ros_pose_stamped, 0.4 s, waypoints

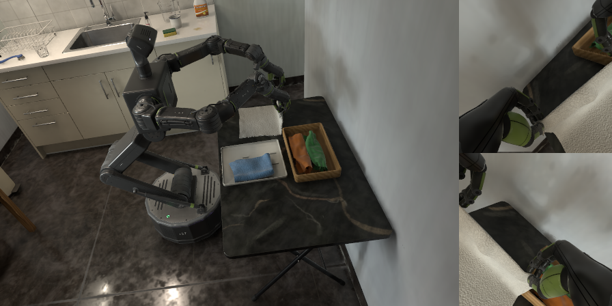R 638 -101 125, 0 0 -100, 99 17 0, 0, tips 16 40 123, 25 55 126, 6 55 124, -10 43 56, -22 42 51. L 640 110 125, 0 0 -100, -99 13 0, 1, tips 17 -39 123, 24 -55 125, 7 -55 124, -10 -43 56, -22 -42 51. Base. Camera 527 -1379 1029, -10 74 -66, 99 0 -15
right_pose: {position: {x: 0.6382, y: -0.1014, z: 0.1253}, orientation: {x: 0.643, y: 0.766, z: -0.001, w: 0.001}}
right_gripper: {position: 0.0000}
right_thumb: {thumb_x: 0.0158, thumb_y: 0.0405, thumb_z: 0.1233}
right_index: {index_x: 0.0246, index_y: 0.0555, index_z: 0.1257}
right_middle: {middle_x: 0.0059, middle_y: 0.0546, middle_z: 0.1244}
right_ring: {ring_x: -0.0100, ring_y: 0.0428, ring_z: 0.0557}
right_little: {little_x: -0.0219, little_y: 0.0420, little_z: 0.0510}
left_pose: {position: {x: 0.6395, y: 0.1104, z: 0.1251}, orientation: {x: 0.658, y: -0.753, z: -0.003, w: 0.001}}
left_gripper: {position: 0.0014}
left_thumb: {thumb_x: 0.0168, thumb_y: -0.0388, thumb_z: 0.1233}
left_index: {index_x: 0.0241, index_y: -0.0553, index_z: 0.1252}
left_middle: {middle_x: 0.0067, middle_y: -0.0552, middle_z: 0.1243}
left_ring: {ring_x: -0.0100, ring_y: -0.0432, ring_z: 0.0559}
left_little: {little_x: -0.0218, little_y: -0.0415, little_z: 0.0511}
base: {forward: 0.0000, left: 0.0000, turn_left: 0.000}

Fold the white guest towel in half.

right_pose: {position: {x: 0.6696, y: -0.1022, z: 0.0901}, orientation: {x: 0.644, y: 0.765, z: 0.000, w: 0.003}}
right_thumb: {thumb_x: 0.0168, thumb_y: 0.0523, thumb_z: 0.1190}
right_index: {index_x: 0.0222, index_y: 0.0476, index_z: 0.1223}
right_middle: {middle_x: 0.0055, middle_y: 0.0487, middle_z: 0.1213}
right_ring: {ring_x: -0.0101, ring_y: 0.0427, ring_z: 0.0559}
right_little: {little_x: -0.0216, little_y: 0.0419, little_z: 0.0510}
left_pose: {position: {x: 0.6698, y: 0.1118, z: 0.0899}, orientation: {x: 0.659, y: -0.753, z: -0.001, w: -0.001}}
left_gripper: {position: 0.0000}
left_thumb: {thumb_x: 0.0161, thumb_y: -0.0499, thumb_z: 0.1190}
left_index: {index_x: 0.0221, index_y: -0.0481, index_z: 0.1225}
left_middle: {middle_x: 0.0060, middle_y: -0.0498, middle_z: 0.1218}
left_ring: {ring_x: -0.0101, ring_y: -0.0435, ring_z: 0.0557}
left_little: {little_x: -0.0214, little_y: -0.0415, little_z: 0.0512}
base: {forward: -0.0001, left: 0.0000, turn_left: 0.000}
